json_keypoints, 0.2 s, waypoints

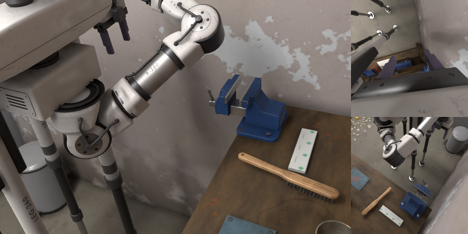R 119 329 278, 6 8 -100, 3 100 8, 74. Camera 770 -465 714, -42 69 -59, 89 45 -10
{"arm": {"points": [111.9, 319.6, 397.5, 117.2, 281.9, 274.3, 120.2, 375.9, 281.8]}}

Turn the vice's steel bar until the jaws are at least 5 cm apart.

{"arm": {"points": [122.6, 331.5, 350.3, 142.3, 324.7, 229.0, 144.6, 378.2, 238.6]}}
